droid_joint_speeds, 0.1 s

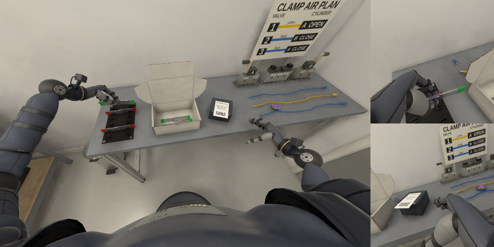R joints -33 24 34 120 82 -42 10, 402 -360 928, 46 68 -57, 88 -44 18, 96, tips 15 -12 123, 21 106 124, 4 106 125, -13 107 122, -28 104 102. L joints 42 51 -31 88 76 -62 25, 616 283 991, -4 -51 -86, -100 3 3, 1, tips 15 -38 124, 24 -54 126, 7 -55 125, -10 -42 57, -22 -41 51. Torso joints 733. Camera 122 -9 1434, 58 -7 -81, -12 -99 0

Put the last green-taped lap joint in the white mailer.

[0.00, 0.00, 0.00, 0.00, 0.00, 0.00, 0.00, 0.00, 0.000, 0.000, 0.000, 0.000, 0.000, 0.000, 0.000, 0.000, 0.000, 0.000, 0.000, 0.000, 0.000, 0.000, 0.000, 0.02, 0.00, -0.09, 0.63, -0.24, -0.25, 0.71, 1.00, 0.000, 0.000, 0.000, 0.000, 0.000, 0.000, 0.000, 0.000, 0.000, 0.000, 0.000, 0.000, 0.000, 0.000, 0.000, 0.000]
